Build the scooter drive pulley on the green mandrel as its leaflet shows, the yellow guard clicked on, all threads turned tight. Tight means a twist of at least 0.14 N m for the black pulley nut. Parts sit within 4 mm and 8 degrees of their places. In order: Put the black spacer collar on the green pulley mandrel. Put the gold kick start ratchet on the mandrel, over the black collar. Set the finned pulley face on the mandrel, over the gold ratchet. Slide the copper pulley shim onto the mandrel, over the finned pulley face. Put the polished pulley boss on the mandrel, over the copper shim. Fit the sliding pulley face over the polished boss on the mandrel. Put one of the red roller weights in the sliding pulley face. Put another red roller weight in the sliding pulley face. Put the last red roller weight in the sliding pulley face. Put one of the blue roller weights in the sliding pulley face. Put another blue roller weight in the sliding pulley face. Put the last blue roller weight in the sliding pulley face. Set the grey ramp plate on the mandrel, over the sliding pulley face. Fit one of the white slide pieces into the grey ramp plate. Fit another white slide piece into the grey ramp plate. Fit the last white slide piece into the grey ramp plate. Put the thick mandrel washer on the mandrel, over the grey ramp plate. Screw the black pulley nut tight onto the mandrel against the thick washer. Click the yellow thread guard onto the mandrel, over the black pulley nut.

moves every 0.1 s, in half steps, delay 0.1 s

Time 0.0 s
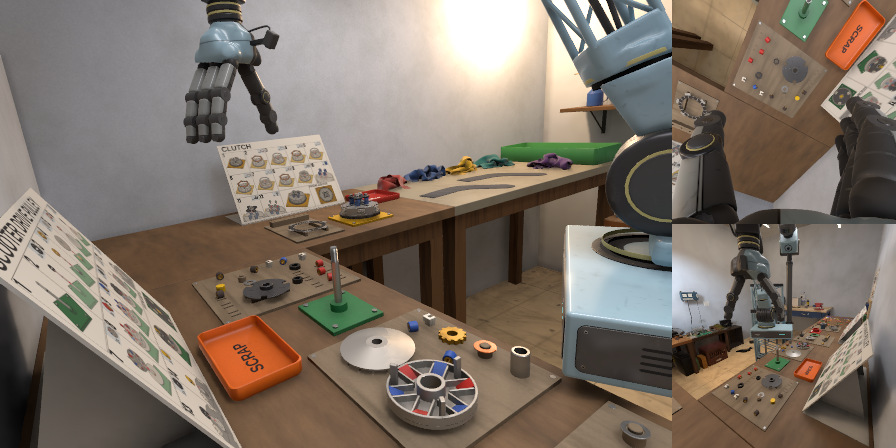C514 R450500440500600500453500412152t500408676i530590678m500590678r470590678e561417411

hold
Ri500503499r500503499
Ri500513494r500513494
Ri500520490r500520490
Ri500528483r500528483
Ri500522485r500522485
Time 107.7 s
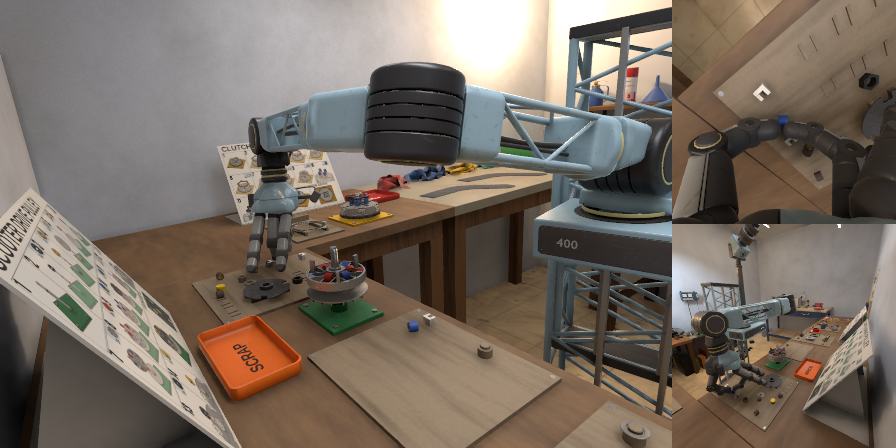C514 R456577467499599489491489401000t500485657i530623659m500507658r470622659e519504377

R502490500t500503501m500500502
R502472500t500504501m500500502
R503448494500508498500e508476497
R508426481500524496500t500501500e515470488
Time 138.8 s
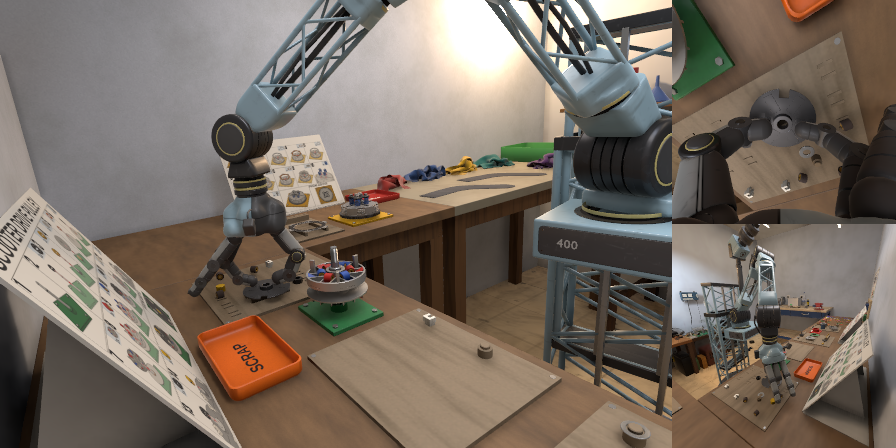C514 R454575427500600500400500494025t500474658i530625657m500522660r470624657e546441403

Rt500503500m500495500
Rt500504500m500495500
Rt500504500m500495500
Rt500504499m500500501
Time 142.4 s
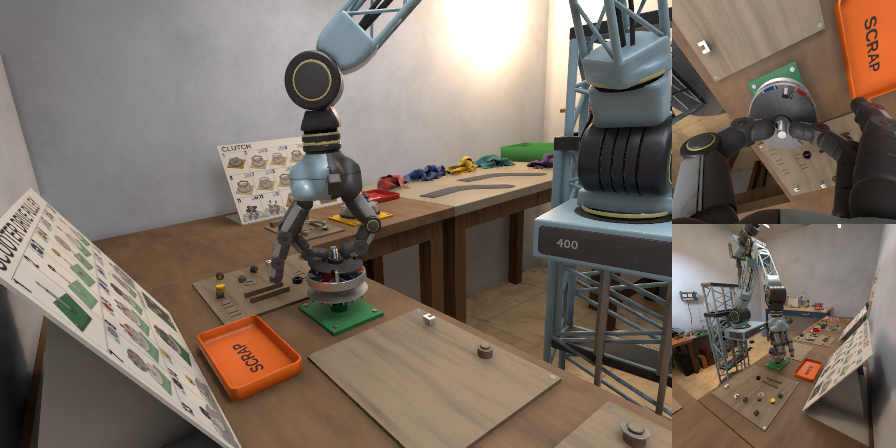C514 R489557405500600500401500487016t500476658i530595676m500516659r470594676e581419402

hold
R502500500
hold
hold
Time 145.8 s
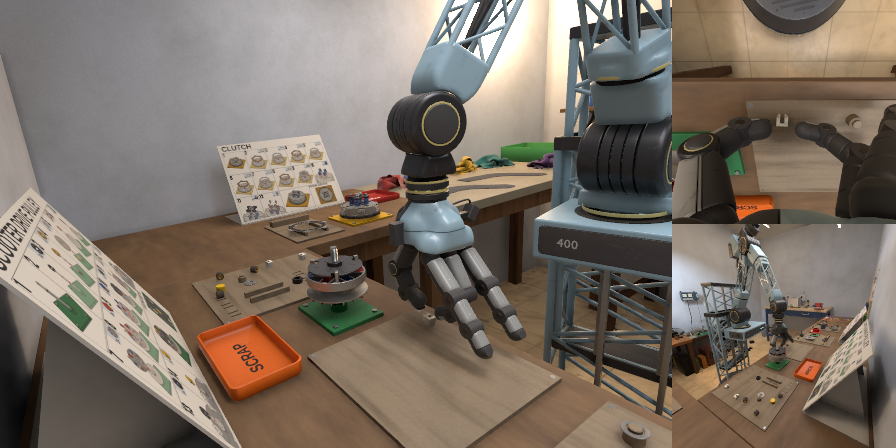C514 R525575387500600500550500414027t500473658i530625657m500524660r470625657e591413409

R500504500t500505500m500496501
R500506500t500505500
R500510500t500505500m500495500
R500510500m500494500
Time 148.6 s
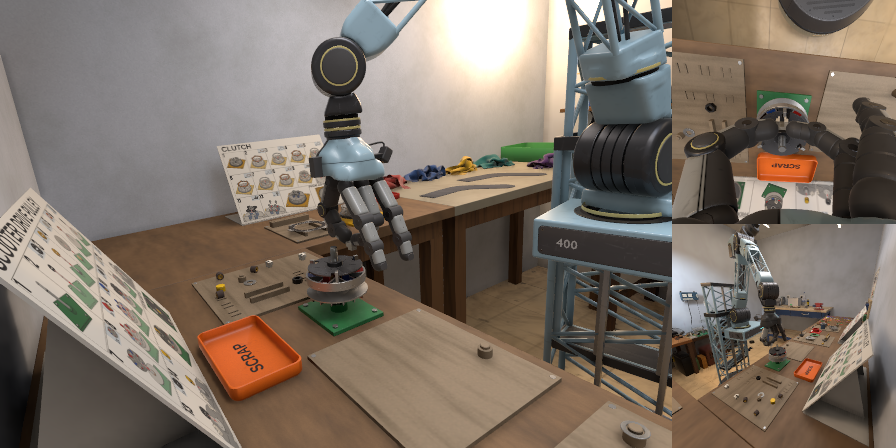C514 R498554411500600499559499419008t500481658i530597676m500512660r470603673e587413419

R500500500i500498501r500494503
hold
hold
R500502498500502500500
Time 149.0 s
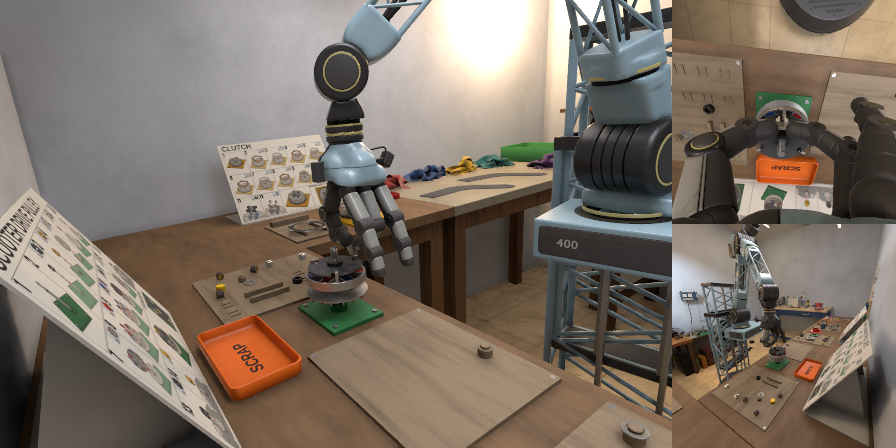C514 R498554411500600499559500419008t500481658i530595676m500512660r470596676e588413419

R502502496500504500500
R502502496
hold
hold
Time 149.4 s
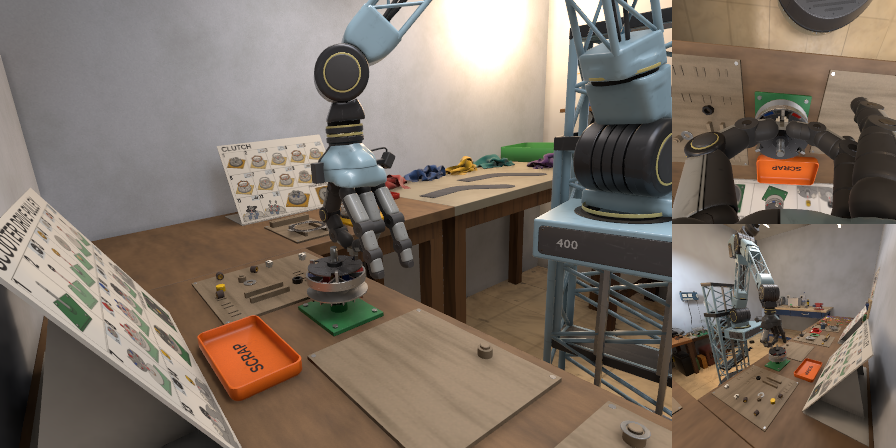C514 R498555410500600499558500418008t500481658i530595676m500512660r470596676e588413418

R500502500
R500504500
R500506500
R500506500
R500506500
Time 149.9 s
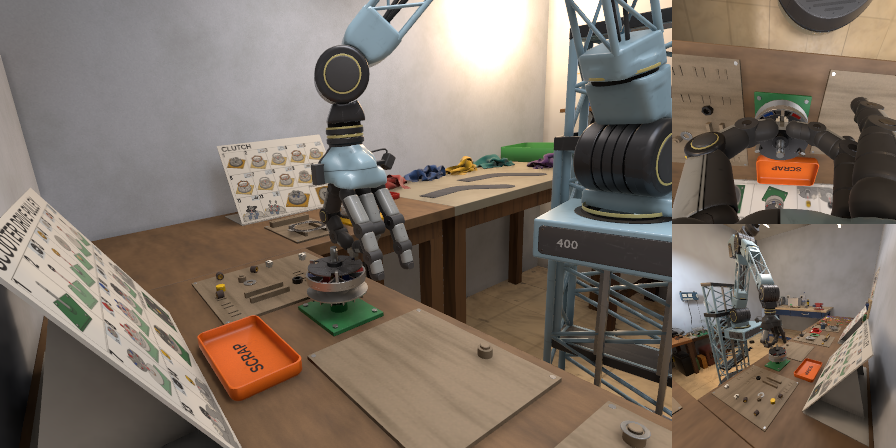C514 R498556410500600499558500418008t500481658i530595676m500512660r470596676e587413418

hold
hold
hold
R504498498
hold
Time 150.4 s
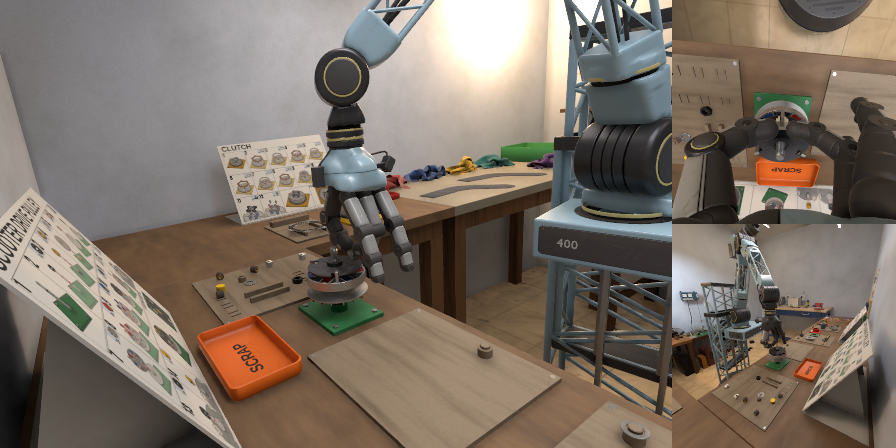C514 R498556410500600499558500418008t500481658i530595676m500512660r470596676e587413418

R504500498
R502502500
R500504500
R500506500
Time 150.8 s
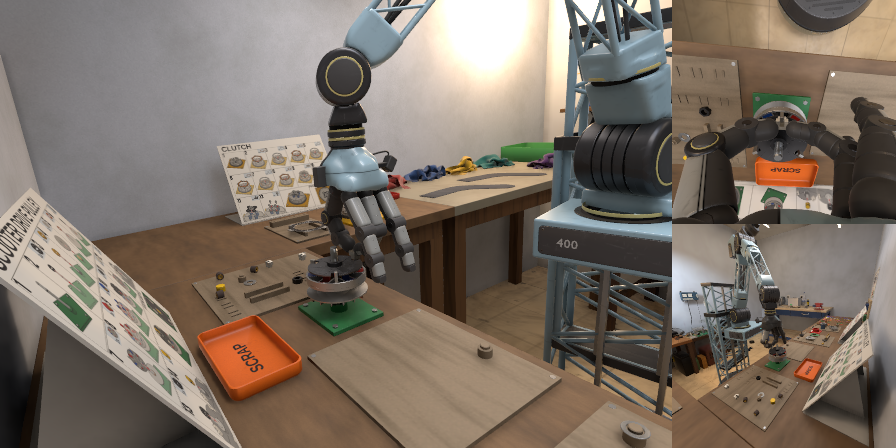C514 R498556410500600499558500418008t500481658i530595676m500512660r470596676e587413418

R500508500
R500506500
R500504500
hold
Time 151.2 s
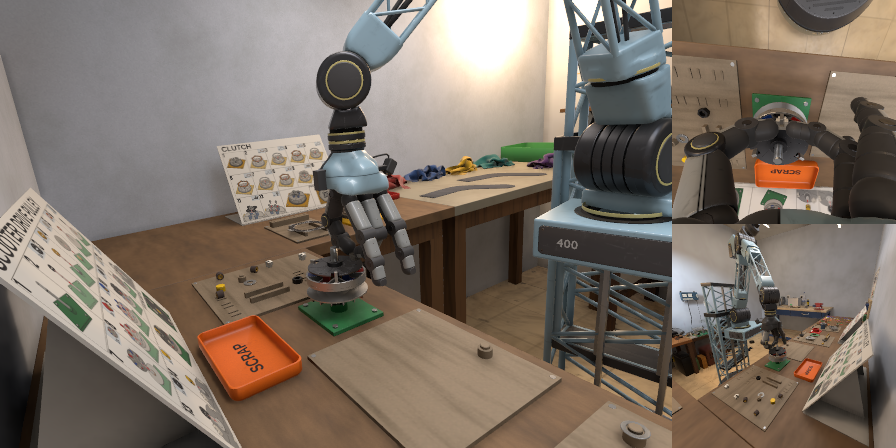C514 R498557410500600499558500418008t500481658i530595676m500512660r470596676e586414418

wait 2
Rt500503499m500496498r500499500
Rt500500499m500499500r500499500
R500498500t500499500m500501500r500501500
R500492502r500501500
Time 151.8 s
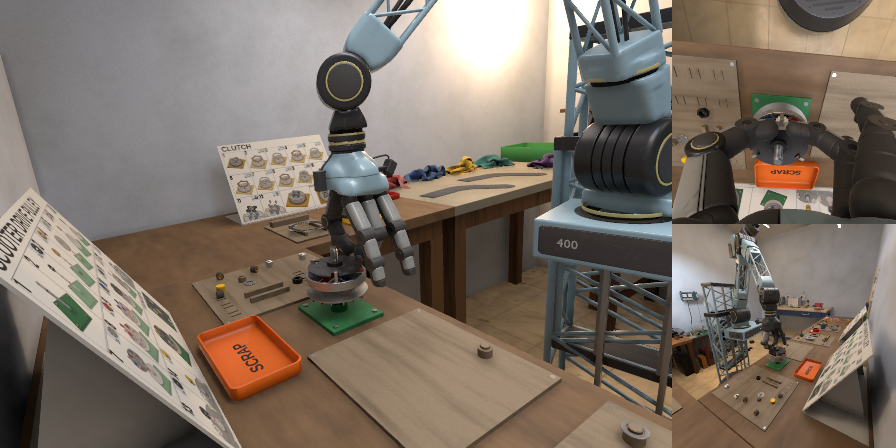C514 R498558410500600499558500418009t500481658i530595676m500512660r470595676e586413418

R497476506t500498500m500502500
R492458519t500496500i500514492m500507500r500514492e519494504
R477448549t500493500i500522487m500510500r500520488e511494511
R461450579502502500500t500493500i500523485m500509500r500522486e496500519
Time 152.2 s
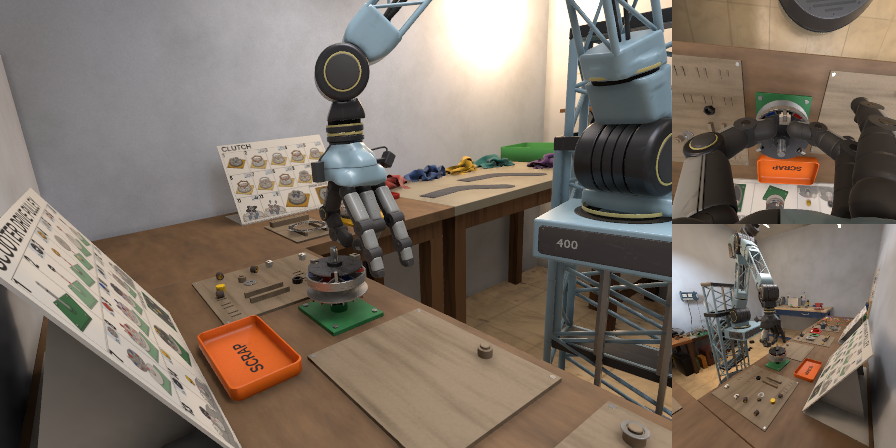C514 R497551412500600499558500418015t500478658i530602673m500517660r470603673e589412419

R447466605t500496500i500515489m500506500r500515489
R445484615500502500500i500509492r500509492
R443500617i500506495r500504496
R443512619500502500500r500505496e433526512
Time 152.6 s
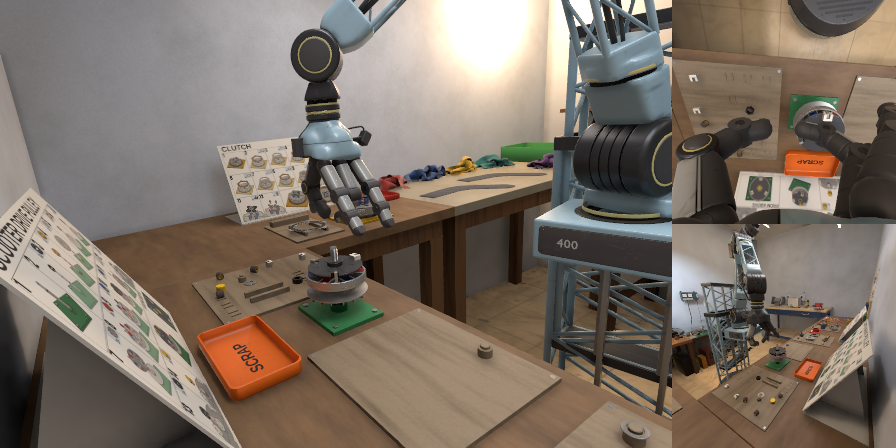C514 R486545434500600499557500418028t500473658i530621659m500524660r470619662e581415424

R445526615e421534495
R446538613502502500500e414544486
R451554602r500504496e409552482
R456566592502502502500e407560478
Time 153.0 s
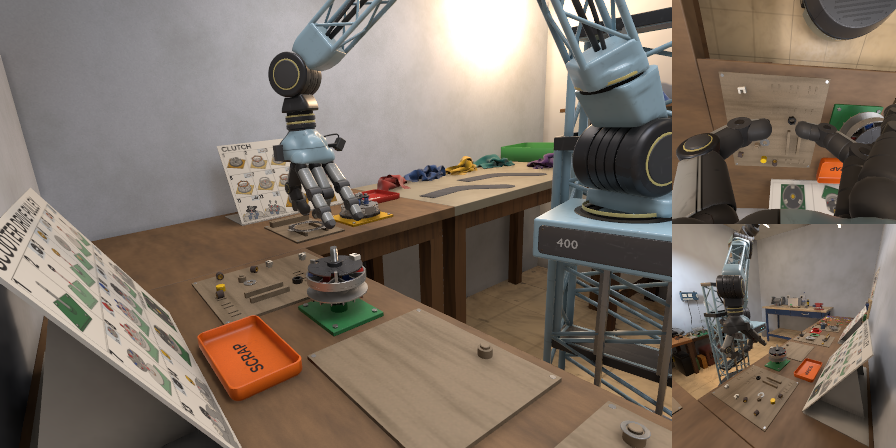C514 R474551458501600499556499417028t500473658i530624657m500524660r470622659e563424423

R466580570r500503497e411562476
R475592549r500504496e419566475
R487582528r500503497e439552479
R495558509e464532488
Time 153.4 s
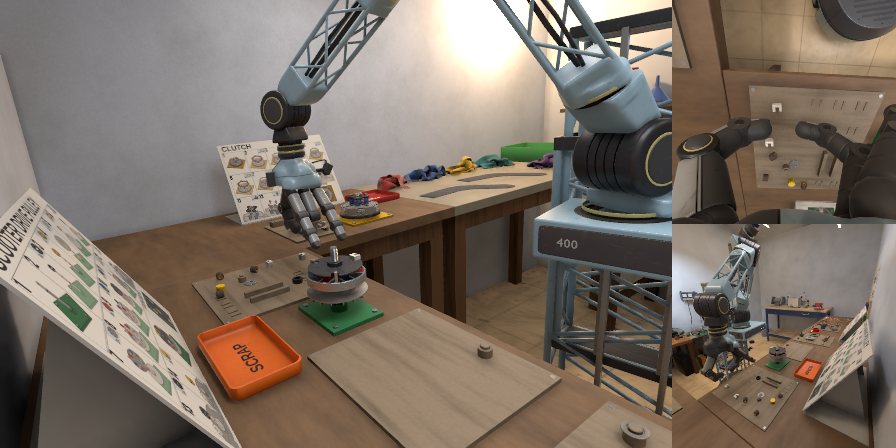C514 R468569472501600499555499417028t500473658i530624657m500524660r470622660e546437418

R502530500
R502512498
Rr500503497
hold
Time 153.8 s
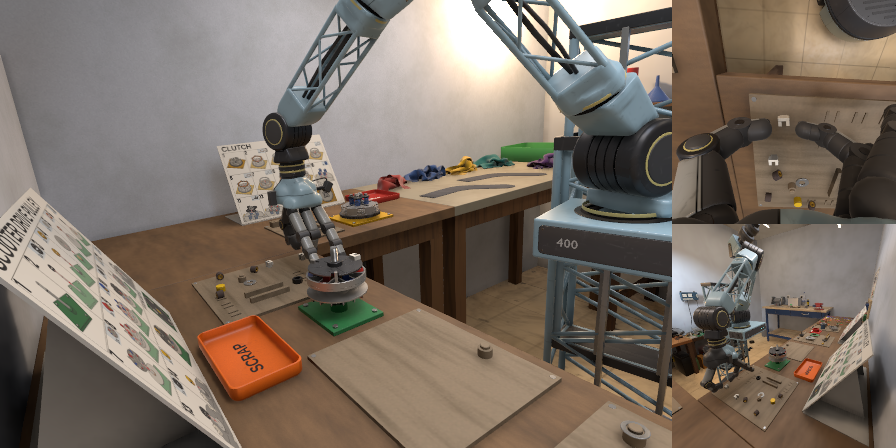C514 R467575473500600500555500417028t500473658i530624657m500524660r470620661e544439418

Rt500501500m500499500r500504496
R500504500500502500500t500505500m500495500
R500508498r500505495
R500510498500502500500t500505500m500495500
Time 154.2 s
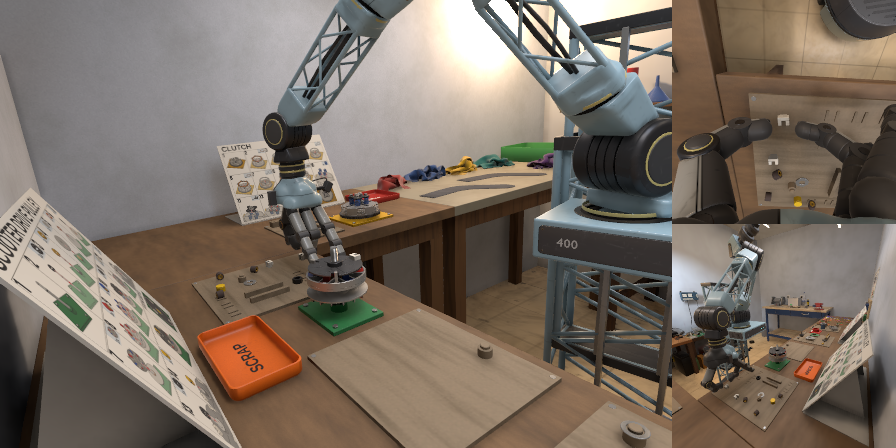C514 R467575473500600500555500416023t500475658i530624657m500522660r470619662e544439418

R500510498m500495500
R500508500t500503500m500495500
Rt500503500m500495500
Rt500504500m500495500
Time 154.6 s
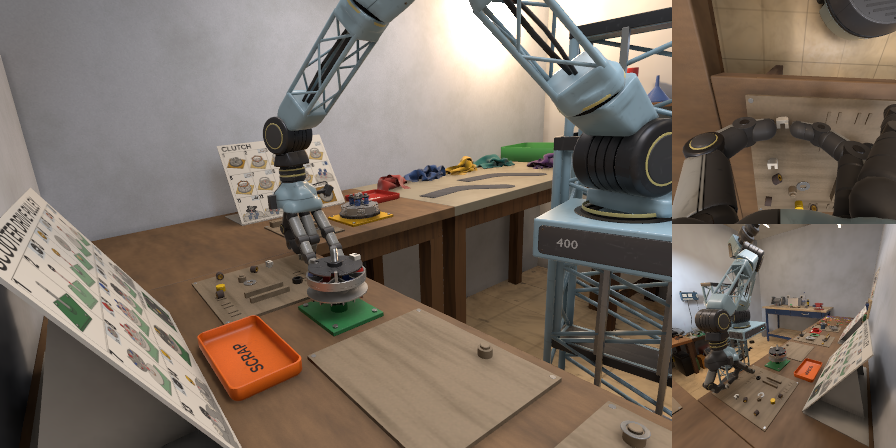C514 R467577472500600500554500416014t500479658i530624657m500516660r470619662e543440418

R500500500t500504500m500495500
Rt500504500m500495500
Rt500500499m500498499
Rt500502498i500498502m500495497r500504497
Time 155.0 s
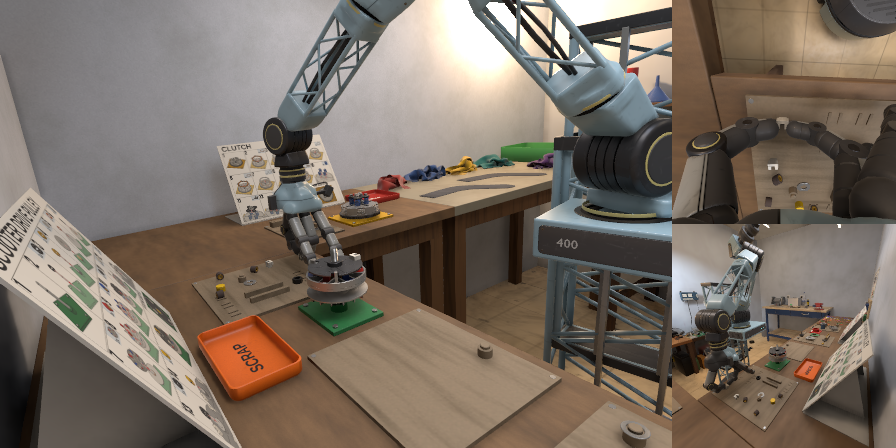C514 R467577472500600500554500416008t500481659i530624657m500513661r470619662e543440418

Rt500504496i500493506m500493495r500499500
Ri500493506m500492495r500495504
Rt500506497i500492506m500491496r500492506
R502484500i500492506r500492506
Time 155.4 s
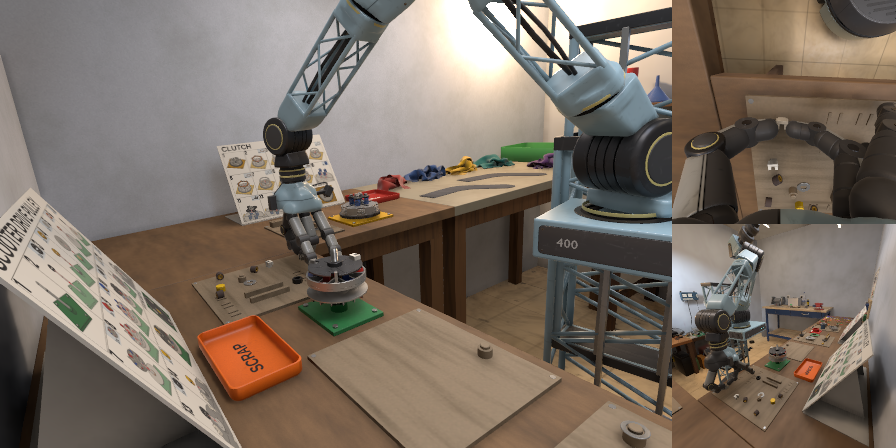C514 R467577472500600500554500416008t500481658i530617663m500512660r470616664e543440418

R502464496500502500500i500492506r500492506
R505440477500510500500i500492505r500492505
R509426455500522500500i500492505r500493504e548468462
R514422428500536500500i500492505r500496502e558466445
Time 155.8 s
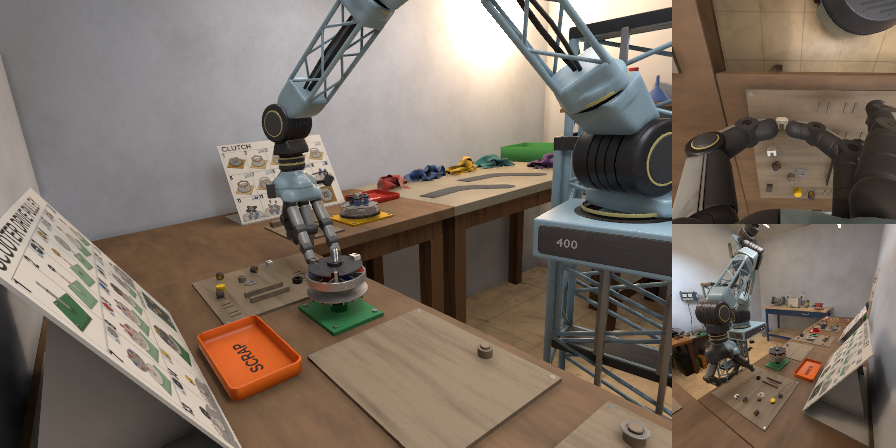C514 R468566468500600500547500412008t500481658i530607670m500512661r470606671e550434415

R518430407500544500500i500492505r500495503e561470437
R521442399500548498500i500492504r500494503
R523452397500550498500
R521460397500552498500
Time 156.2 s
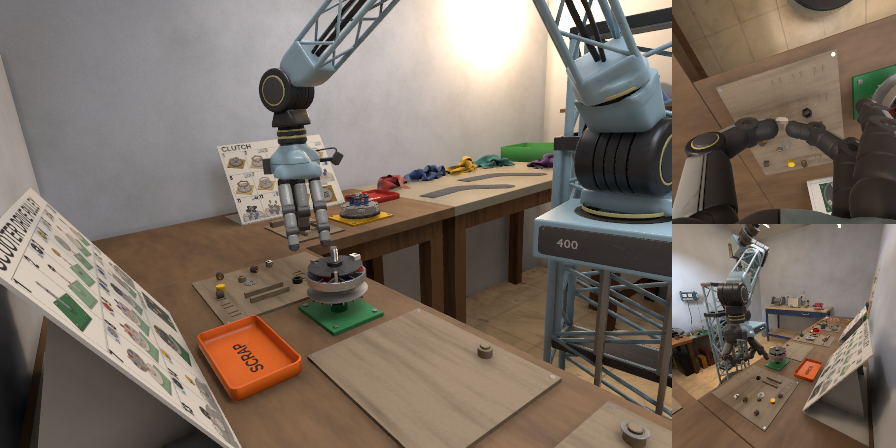C514 R473553447499600500515500401008t500481659i530598675m500512661r470599675e563428402

R521466397500552498500i500497501r500497501e552490440
R520470395500552498500e549496438
R522476391500554498500i500498501r500497501e549500438
R522486391500554500500e547504438
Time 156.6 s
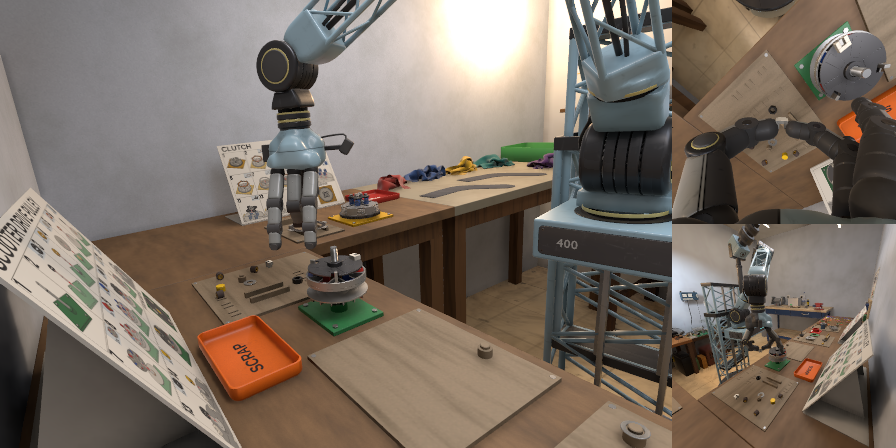C514 R477546425500600500476500403008t500481659i530595676m500512661r470596676e575427389

R519510405500546500500e532512442
R516532428498536498500e512518450
R508542461498520498500
R502538486
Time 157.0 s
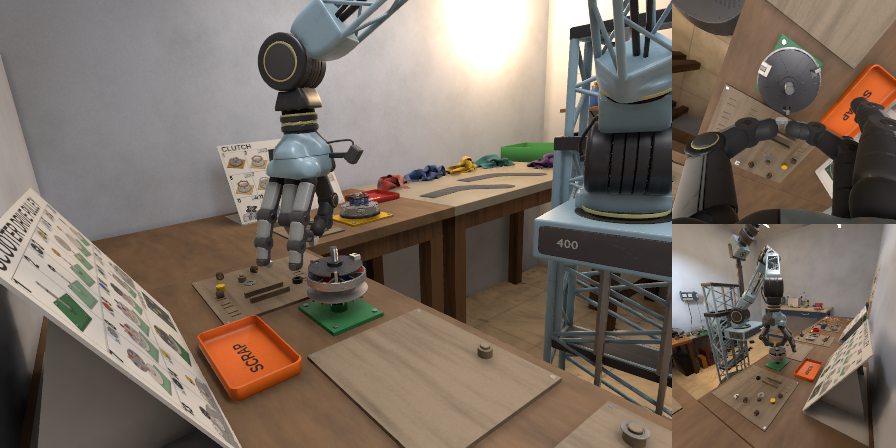C514 R481551409500600500451500413008t500481659i530595676m500512661r470595676e579430379

R500524500
R498510502
hold
hold
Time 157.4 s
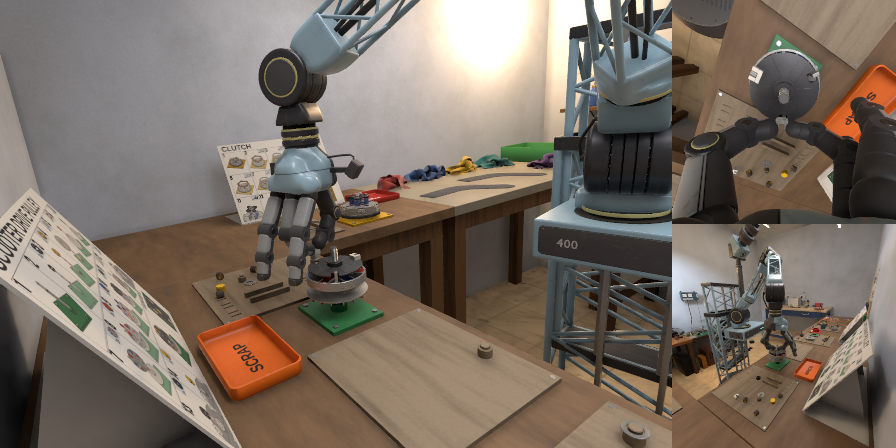C514 R481555409501600499451500413008t500481659i530595676m500512661r470595676e577431378

R500500496500494500500
R497502494500488500500
R498502496500490500500
hold
hold
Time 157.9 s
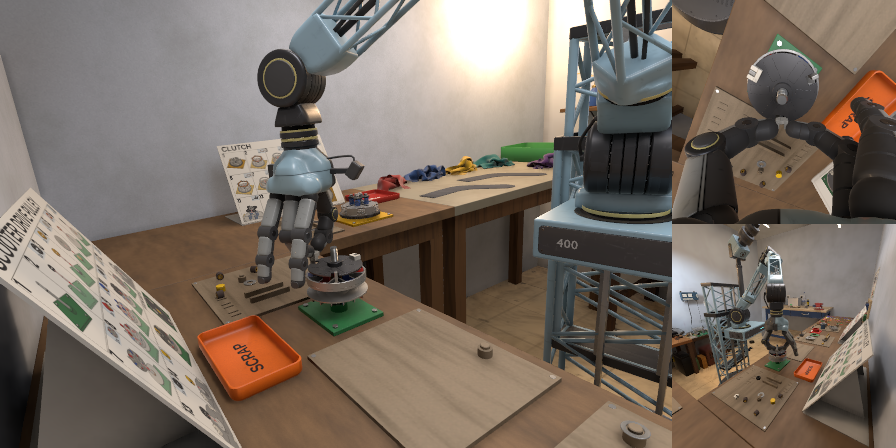C514 R480555408501600499456500410008t500481659i530595676m500512661r470595676e577430379

R500502500
R500504500
R500506500
R500508500
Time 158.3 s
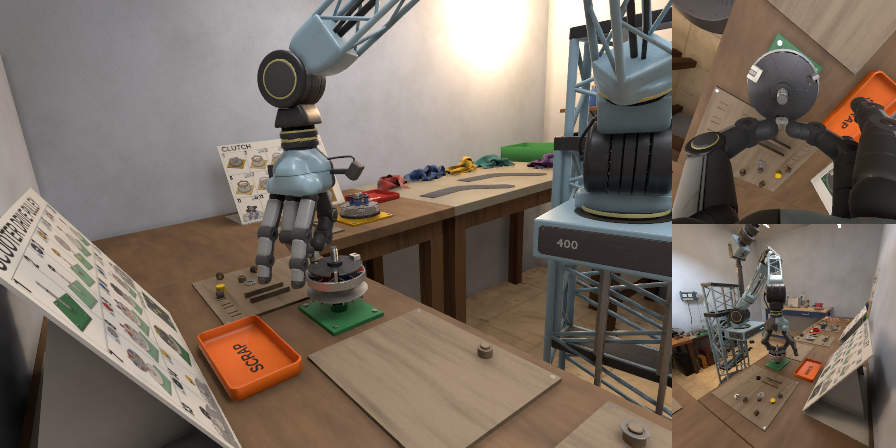C514 R480555408500600499456500410008t500481658i530595676m500512661r470595676e577431379

hold
hold
hold
R500502500
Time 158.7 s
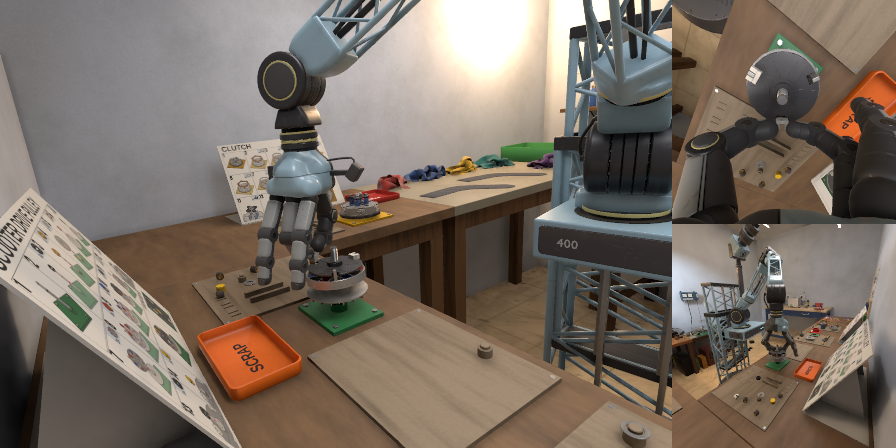C514 R480556408500600500456500410008t500481658i530595676m500512661r470595676e576431379

R500498500
R500494500
R500494500
R500496500
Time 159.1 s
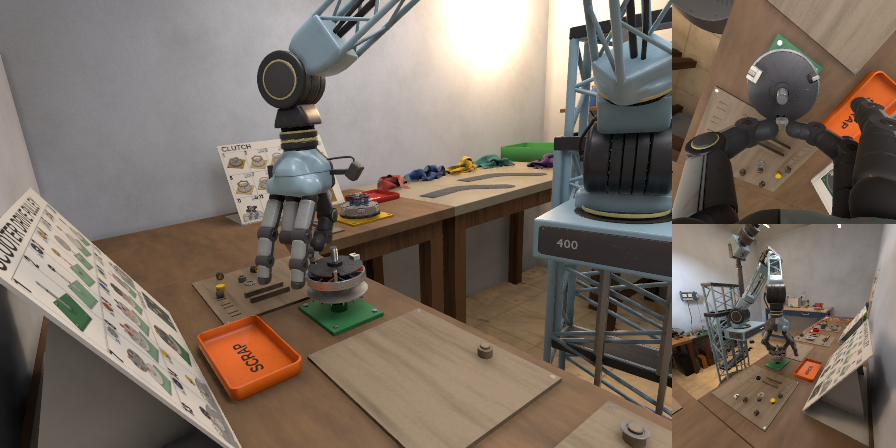C514 R480555408501600499456500410008t500481658i530595676m500512661r470595676e577430379

hold
hold
hold
hold
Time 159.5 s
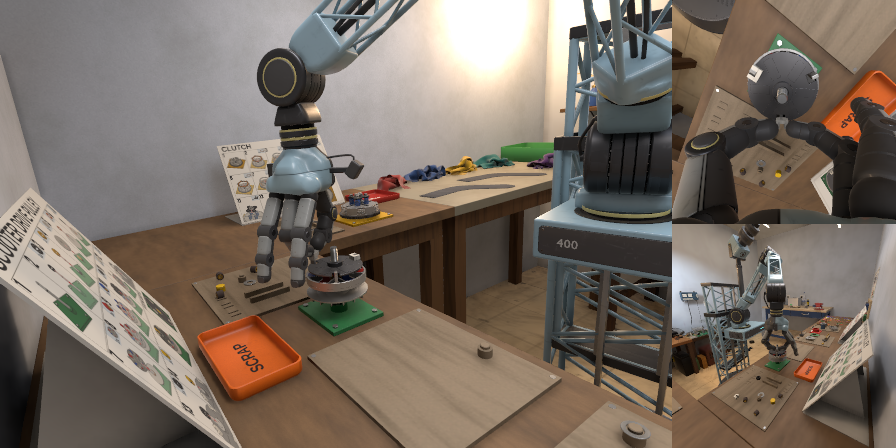C514 R480555408501600499456500410008t500481658i530595676m500512661r470595676e577430379

R502500502
R502502502500502500500
hold
R500504500
R500504500
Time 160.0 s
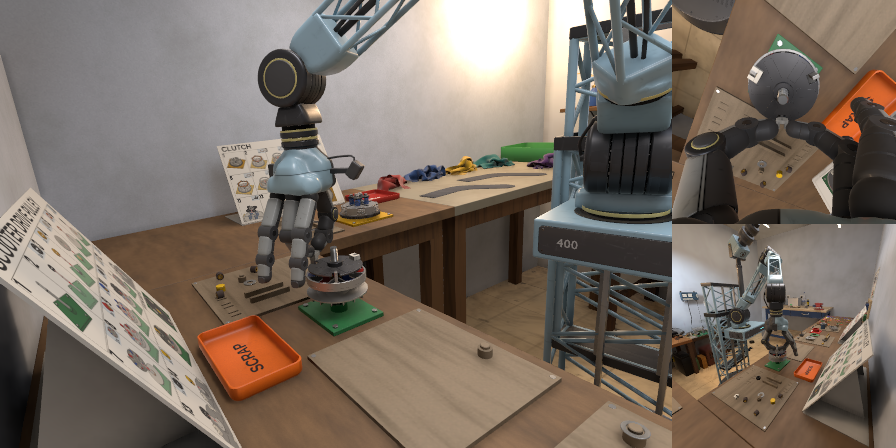C514 R480555408501600499455500410008t500481658i530595676m500512661r470595676e577430379

R500506500m500491494
hold
R500504500
hold
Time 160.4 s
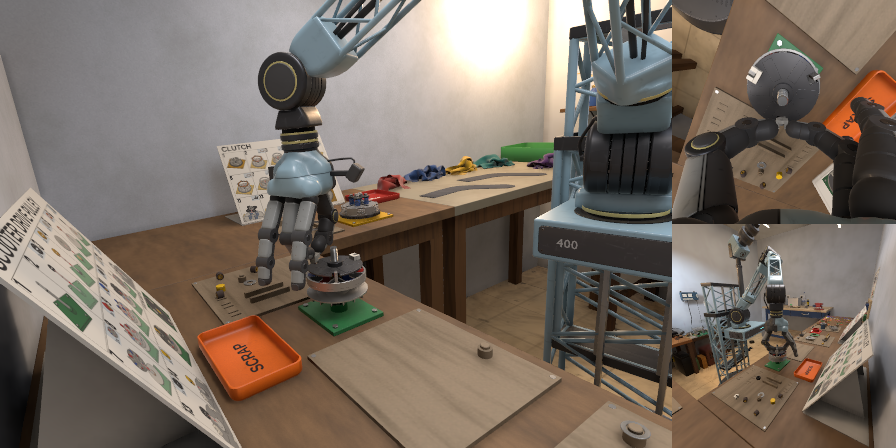C514 R480556408501600499455500410008t500481658i530595676m500512661r470595676e576431379

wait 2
R500500502
R500500504
hold
R500502502
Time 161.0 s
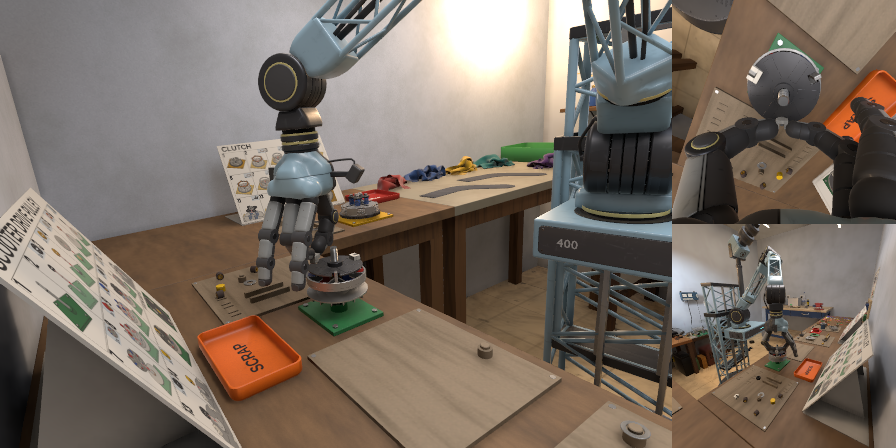C514 R480556409501600499455500410008t500481659i530595676m500512660r470595676e576431379

R500504500
R500506500
R500506500
R500506500
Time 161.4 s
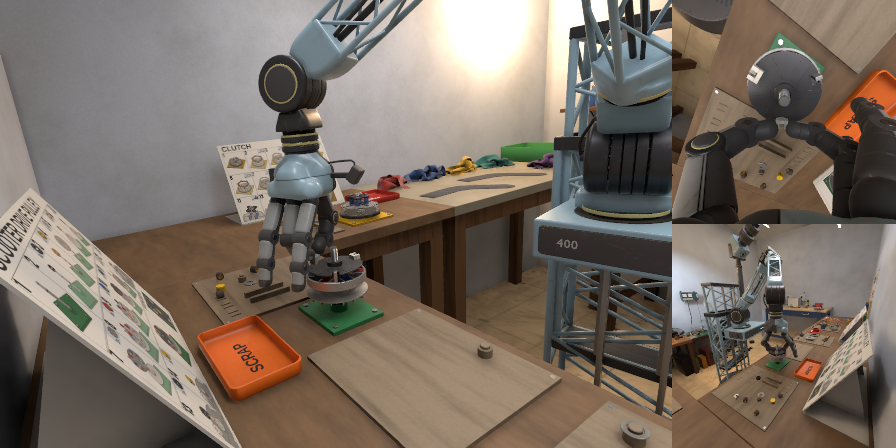C514 R480557409501600499455500410008t500481659i530595676m500512660r470595676e576431379

R500504500
hold
R500502500
hold
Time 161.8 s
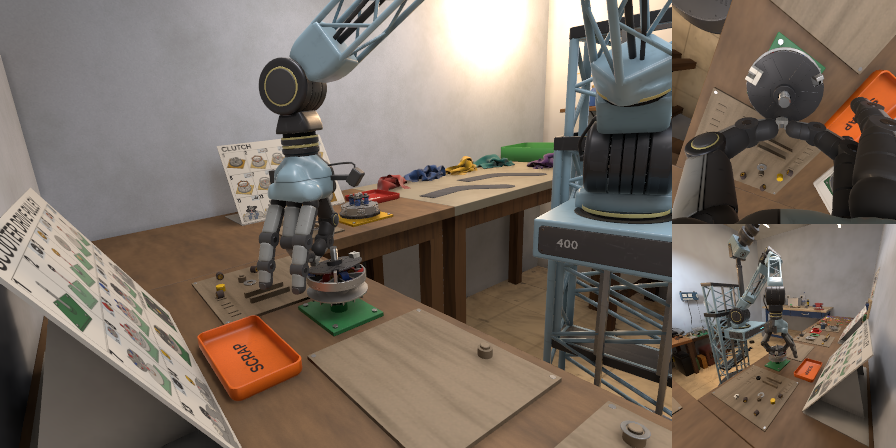C514 R480558409501600499455500410008t500481658i530595676m500512660r470595676e575431379

Rt500504498m500493496
Rt500501500m500498499
R500500500t500499500m500501500
hold
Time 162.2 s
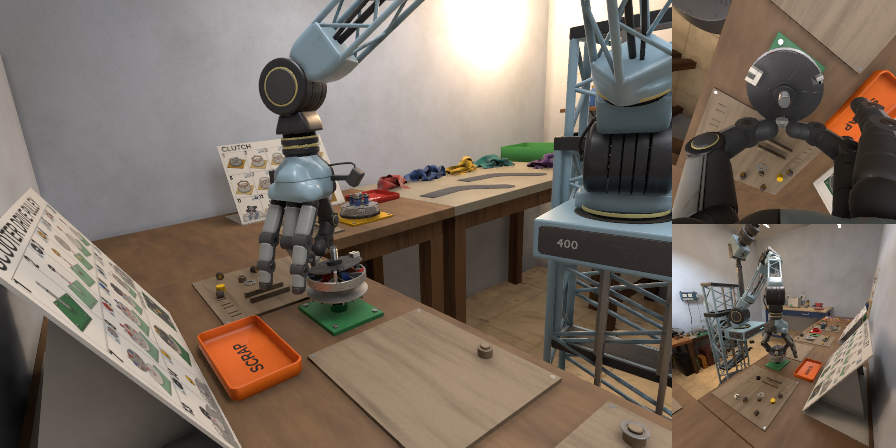C514 R480558409501600499455500410008t500481659i530595676m500512660r470595676e575431379

R498496502500502500500t500498500e503502494
R495484509500510500500t500498500m500502500e503502494
R490476519500520500500t500496500m500504500e500502496
R478476541500540500500t500494500i500510495m500509500r500510495e481512496
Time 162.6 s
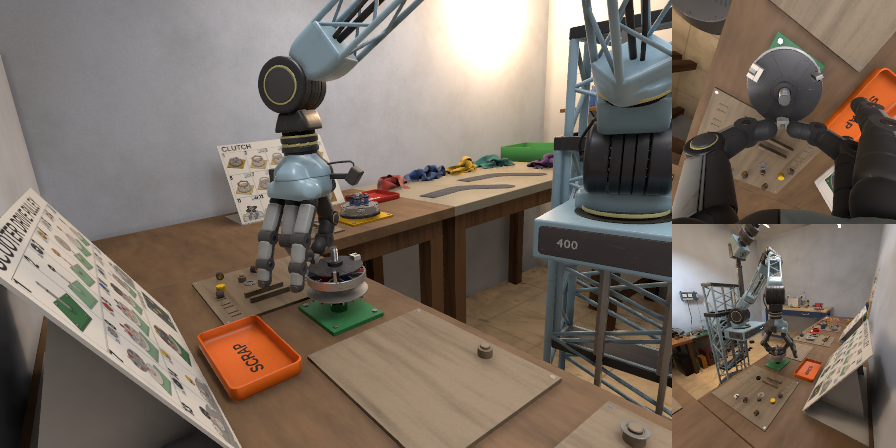C514 R480556410500600500451500413012t500479659i530595676m500514660r470595676e576432378

R466484558500560500500t500493500i500518490m500510500r500517491e463526490
R460494571500572500500t500496500i500519489r500517490e448536488
R458500575500576500500i500516489r500516489e441544491
R458506575500576500500i500513490r500514490e437548493
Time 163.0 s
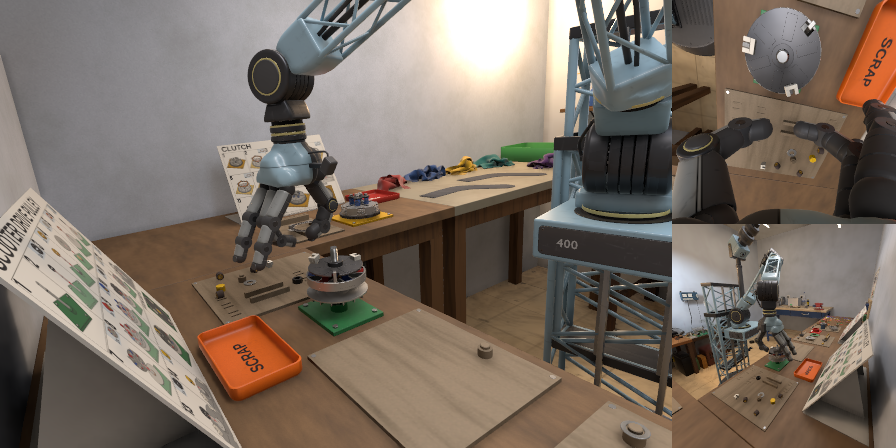C514 R473553423500600499418500442027t500473658i530613667m500524661r470611667e566439376

R458510575500576500500i500509492r500511492e433552497
R458514575500576502500t500501500i500506495r500506495e432554502
R458520575500578502500r500502498e430556508
R458522575500578500500r500502498e429560512
